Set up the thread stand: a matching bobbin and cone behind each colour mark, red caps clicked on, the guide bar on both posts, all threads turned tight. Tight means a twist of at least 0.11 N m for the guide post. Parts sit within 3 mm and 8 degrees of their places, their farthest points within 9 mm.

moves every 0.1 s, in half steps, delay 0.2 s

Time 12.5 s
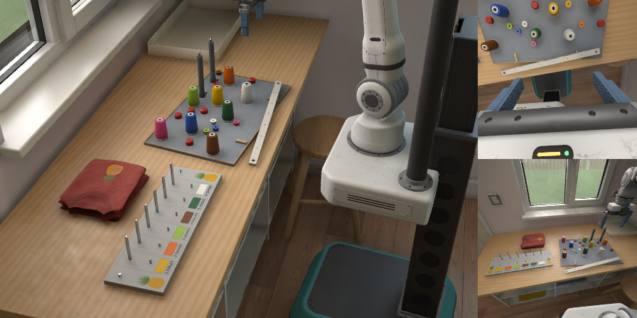C537 R507719703500600500537500593110e580639649

hold
B500500505
B500500517
B500500535
R500500498 B500500555
R498500498 B500500573
R498500498 B500501587
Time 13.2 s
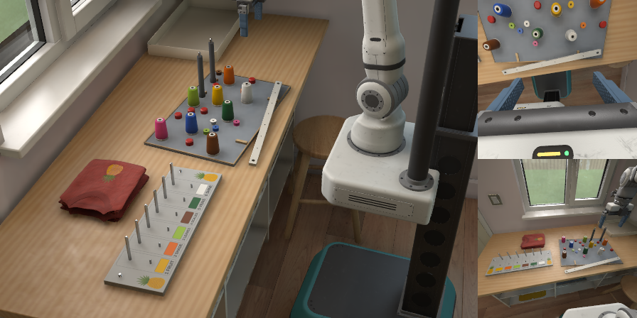C537 R504719699500600500533500594110e579639648

R498500498 B501501595
R500500498 B501502600
B501502598
B501503590
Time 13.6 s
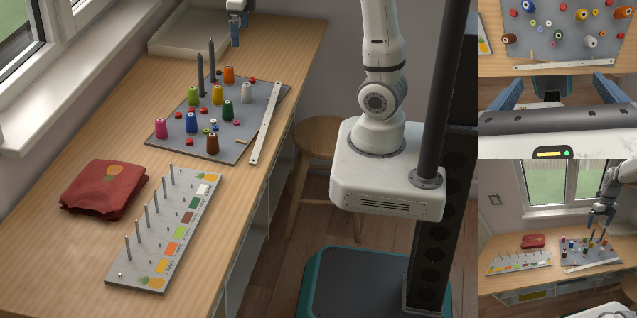C537 R495719681500600500517500599110e577639643

B501505574
B501505554
B500505535
R502500504 B505506529
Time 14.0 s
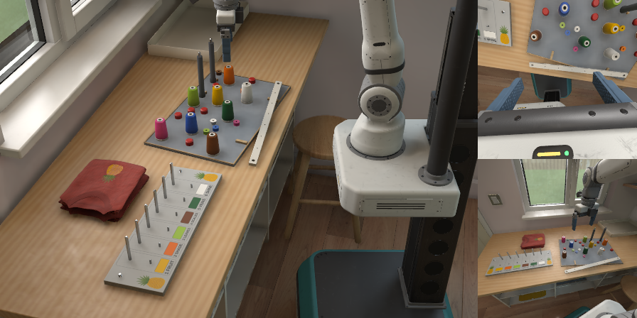C537 R488719661500600500499500600110e575639639

B512507538
R498500500 B522507553
B528507562
R498500498 B532507566
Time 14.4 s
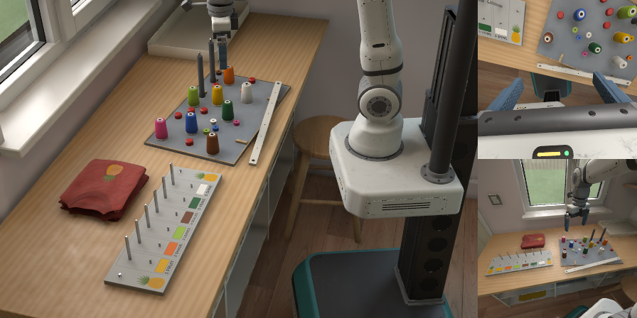C537 R483719650500600500490500600110e571639635

B532506566
B528506557
B519506541
R504498504 B509508518
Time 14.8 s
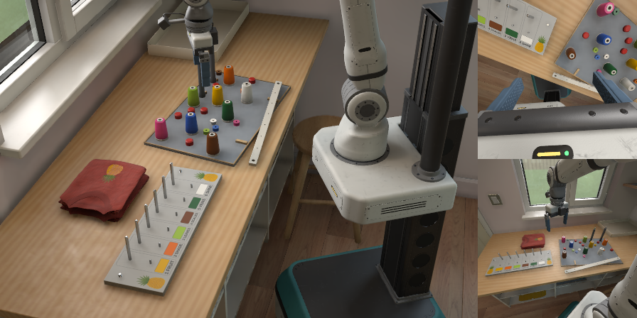C537 R470719626500600500473500596110e559639628

hold
R504498504
hold
hold
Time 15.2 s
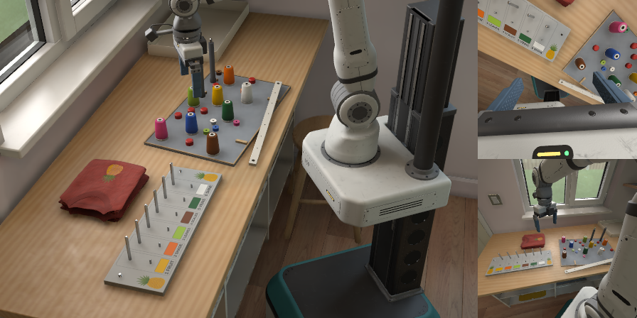C537 R467719620500600500468500595110e557639627

hold
hold
hold
R501526508 B500500500
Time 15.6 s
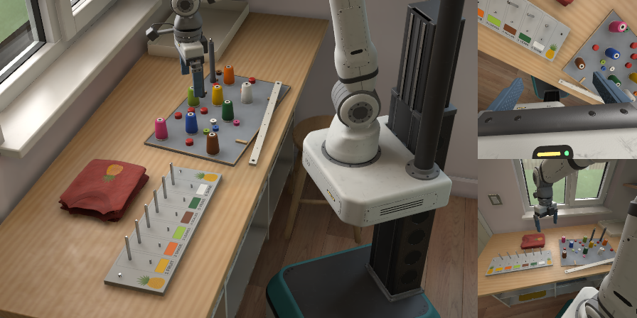C537 R467719620500600500468500595110e557639627

R505552520
R511572543500502500500
R514576559500504500460
R515578571500504500460
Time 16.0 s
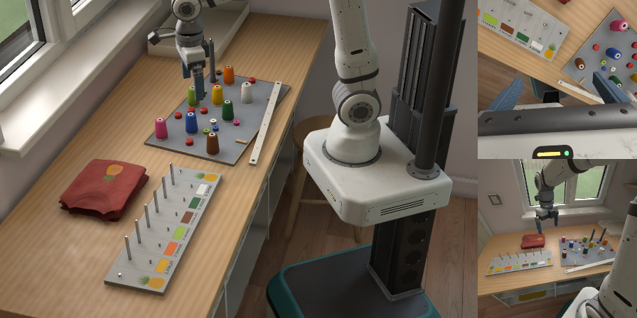C537 R468726623500600500468500595110e556639627

R516576575502504500460
R518574578502504500500
R522574578500504500460
R524572578500504500460
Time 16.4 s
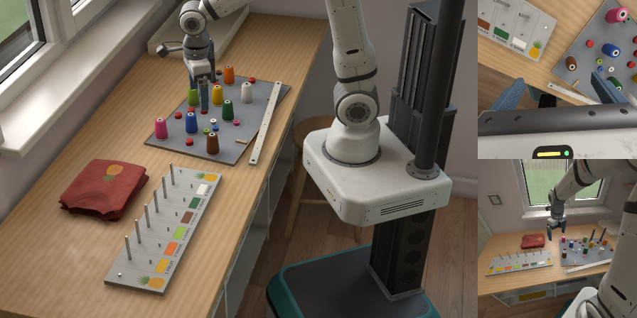C537 R471742638500600500471500596096e552640630

R520574576502504500460
R513576571502504502460
R505582569500506500467
R495586566
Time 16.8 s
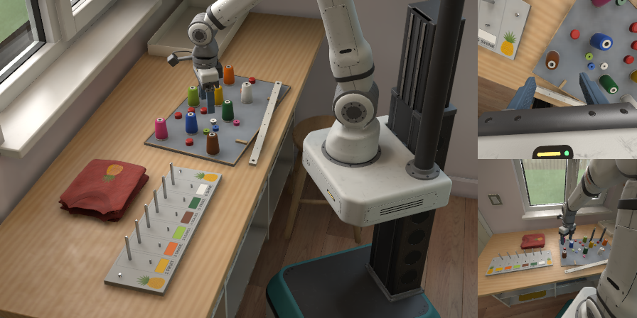C537 R475757653500600500473500596060e545642636

R485586561502504500500
R482578551
R481566539
R484548529500502500500
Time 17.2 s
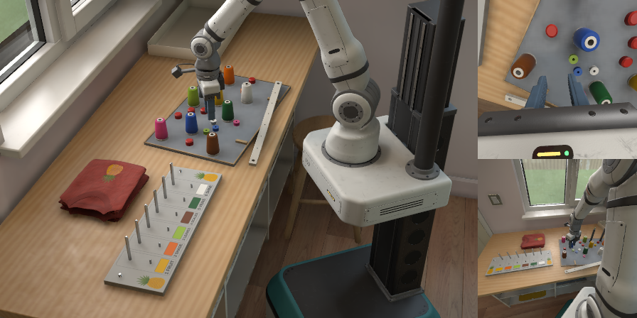C537 R474775667500600500477500597031e531649645

R489534519
R493516510
hold
hold
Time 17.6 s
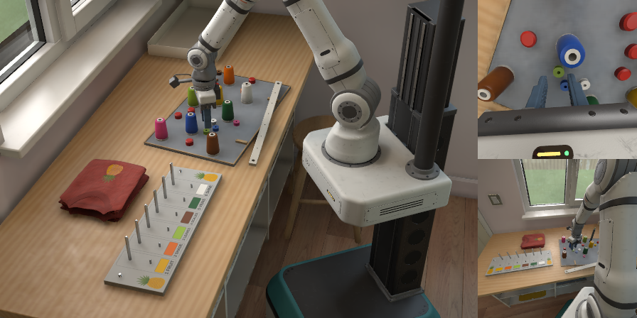C537 R471785672500600499477501597031e524653650

hold
hold
R500522498
R500540498502502502500
R500538498
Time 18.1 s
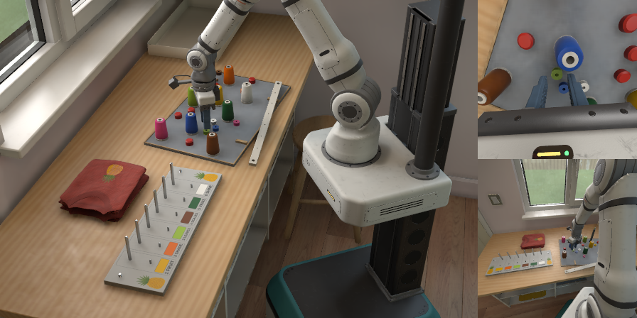C537 R470785672500600500478500597031e523654650

R500520500
hold
R500502500
hold
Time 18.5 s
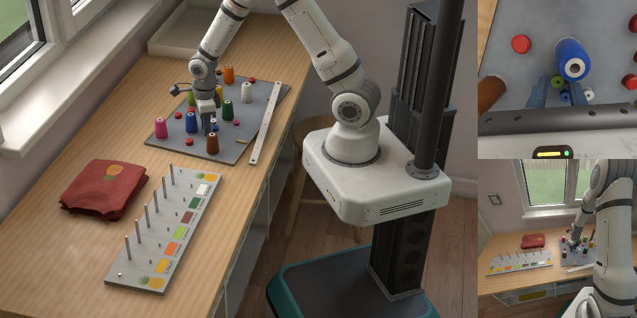C537 R471791672499600500478499598031e520656651

R500500500500500500486
hold
hold
hold
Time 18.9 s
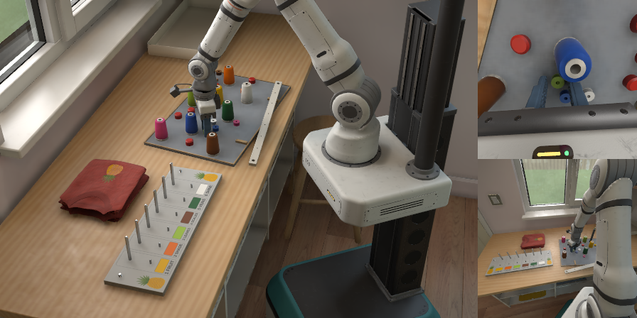C537 R470792672499600500478499598028e520656651

hold
R500500500500500500496
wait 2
R507470492498502500500
R513440485498506500500
R520416467500508500500
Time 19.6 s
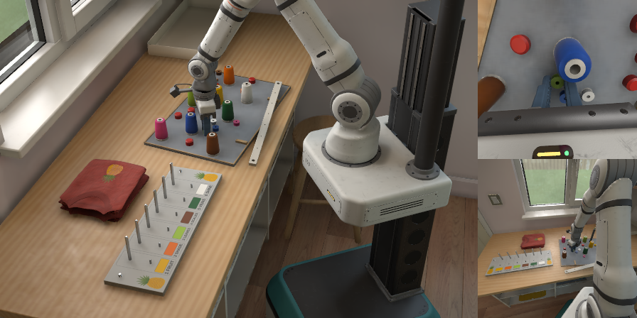C537 R471791672500600500479500598020e521655650

R522412449500512498500
R511420429500514498500
R497434412498514500500
R477458402498512500500
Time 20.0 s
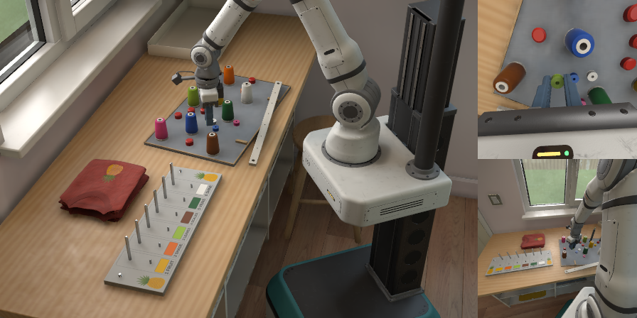C537 R474774664500600500485500599020e535646641

R466476395498512500500
R464494391498514500500
R468504389498514500500
R474510388498512500500
